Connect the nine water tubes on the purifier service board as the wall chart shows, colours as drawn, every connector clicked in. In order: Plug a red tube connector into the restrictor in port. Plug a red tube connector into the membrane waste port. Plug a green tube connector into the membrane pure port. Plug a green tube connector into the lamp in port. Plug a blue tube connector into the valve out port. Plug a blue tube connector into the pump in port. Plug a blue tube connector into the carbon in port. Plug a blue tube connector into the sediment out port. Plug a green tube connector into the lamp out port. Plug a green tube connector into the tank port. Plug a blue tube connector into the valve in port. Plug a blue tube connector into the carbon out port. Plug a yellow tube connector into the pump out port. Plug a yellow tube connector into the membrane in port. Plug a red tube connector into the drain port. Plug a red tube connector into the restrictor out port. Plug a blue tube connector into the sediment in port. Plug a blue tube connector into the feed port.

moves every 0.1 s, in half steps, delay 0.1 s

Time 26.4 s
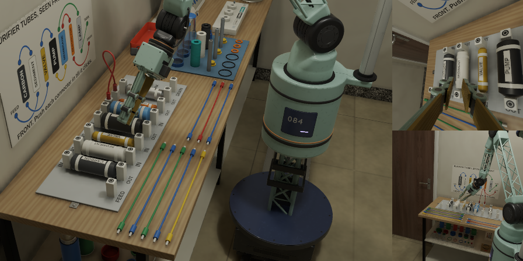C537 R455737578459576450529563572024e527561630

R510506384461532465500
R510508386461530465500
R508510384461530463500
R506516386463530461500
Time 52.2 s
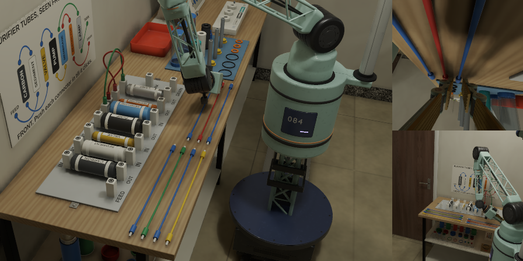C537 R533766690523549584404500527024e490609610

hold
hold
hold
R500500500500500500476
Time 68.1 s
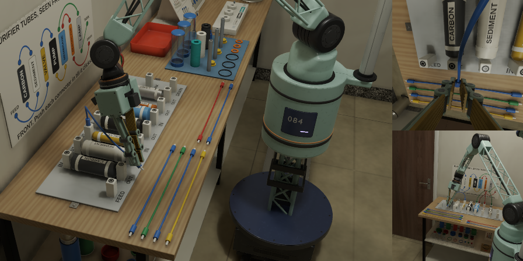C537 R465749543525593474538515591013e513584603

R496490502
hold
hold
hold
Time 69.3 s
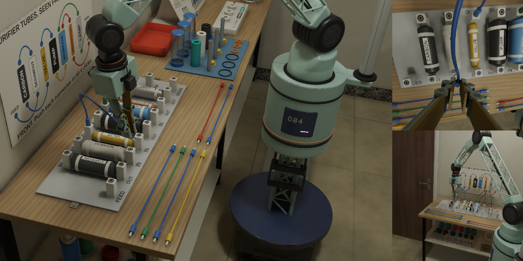C537 R459736560515599505548488587013e522576602

R457492579539508533500
R455496579535506537500
R455500579529504540500
R455502577523504542500
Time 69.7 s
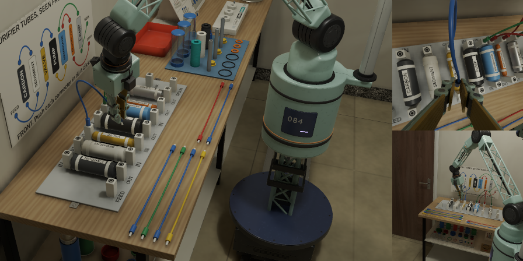C537 R448734580493595531560479578013e526574600

R453504577517502542500
R453506575513498540500
R453512571507496536500
R457516567502496530500
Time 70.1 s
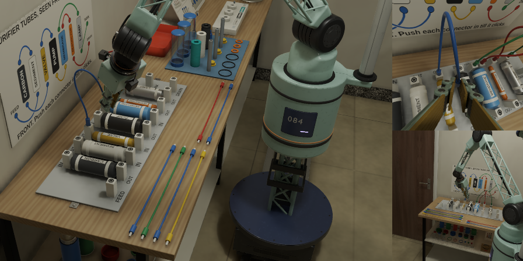C537 R439735595471587540565487575013e527571601

R463522557500496522500
R469526542500496514500
R478522526500498508500
R488514514
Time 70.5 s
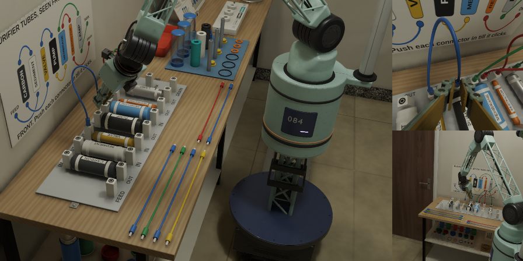C537 R430741608456581539564498577013e523573606

R496506506
hold
hold
hold
hold
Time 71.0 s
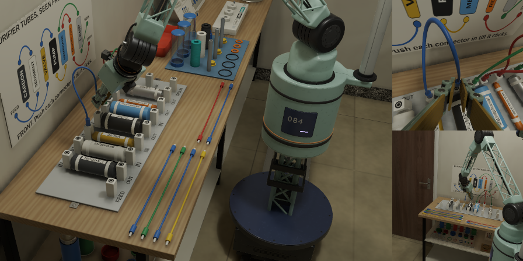C537 R429742609455580539564499577013e522574606

R500508500
R500514500498500502500
R500516500
R500514500
R500514500498500500500
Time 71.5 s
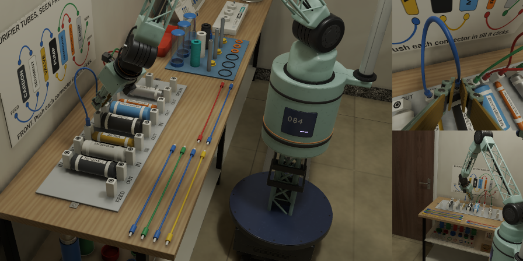C537 R429744609454580539564500577013e520575606

R500516500
R500516500
R500522498
R500522500
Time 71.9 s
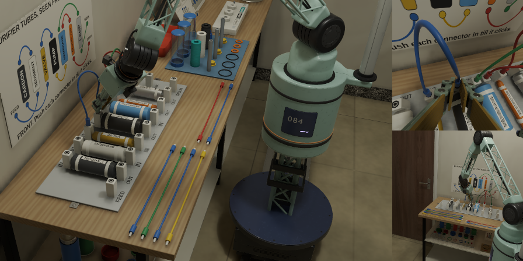C537 R429747609454580538564501577013e519577605

R500524500
hold
R500514500
R500506500
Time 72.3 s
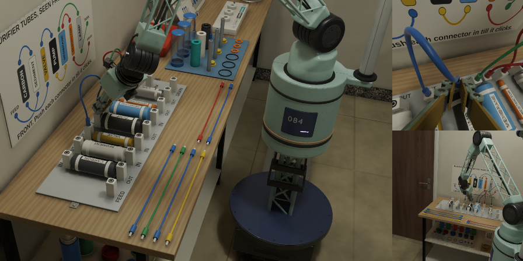C537 R429749609453579539564501577013e518578604

R500498500
R500496500
hold
hold
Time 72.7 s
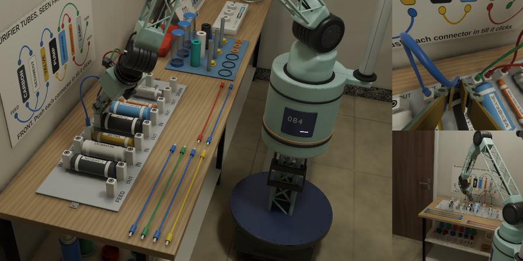C537 R429749609454581538564500577013e518578605

R500496500500500500514
R500496500500500500510
hold
hold
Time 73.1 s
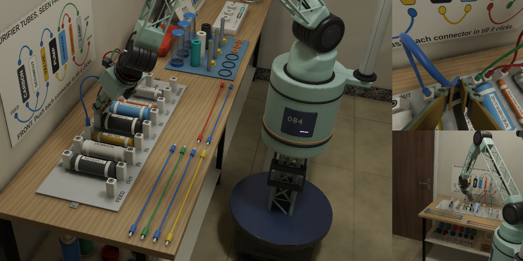C537 R429749609454581538564500577016e518578605

hold
hold
R504498496
R510492492
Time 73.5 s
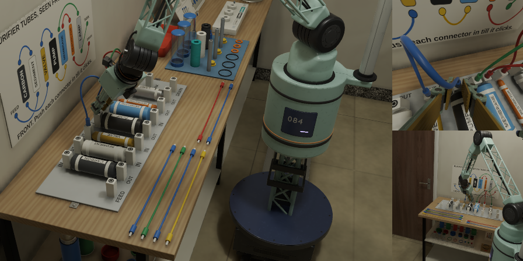C537 R429748609454580538564501577023e518577605

R520482484504498498500
R532474476508494494500
R544472469518488488500
R554474469530480480500
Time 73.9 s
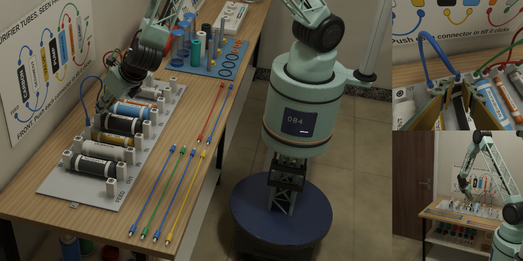C537 R434744605455580539561496579023e522575603

R557482467538472471500
R562486471541470465500
R566492473541470461500
R566496471541472455500
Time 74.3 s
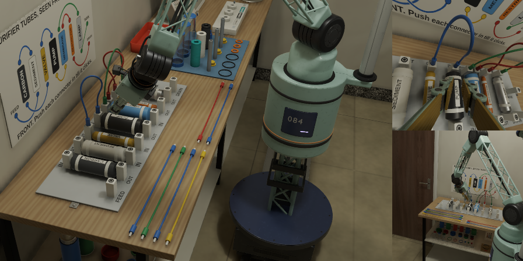C537 R447740598461577551538463584023e529574594

R566498471539472451500
R564500473537472449500
R562502475533474447500
R560504475529476444500
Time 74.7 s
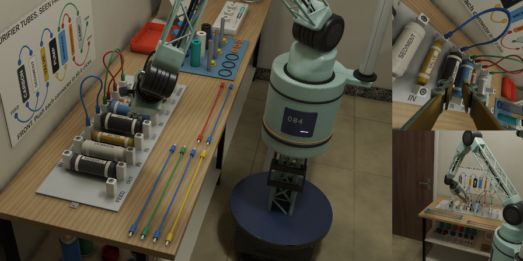C537 R462739592474572565501433574023e532579583

R558506475527476444500
R556508475525476442500
R552510475521478442500
R550514479517480440500
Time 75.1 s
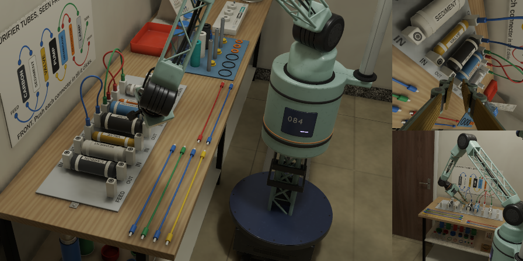C537 R474740587489566574457429557023e532587573

R550516479515480438500
R546520477513480436500
R542524479509482436500
R540528483507484436500
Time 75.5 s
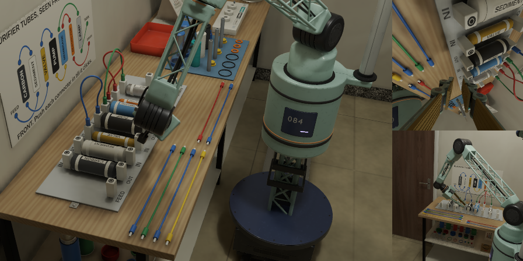C537 R485743582504560580421453540023e529596565

R536534485505486438500
R528540486501488444500
R520540490499492456500
R514532496500496470500
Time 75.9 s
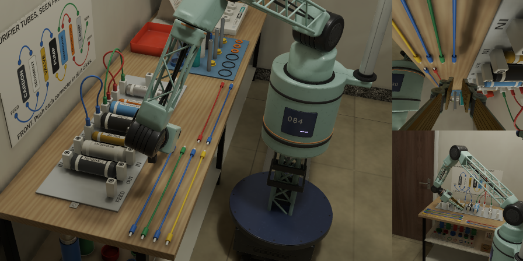C537 R492751578519552583405490528023e524609559

R508520498500498484500
R502508500
hold
hold
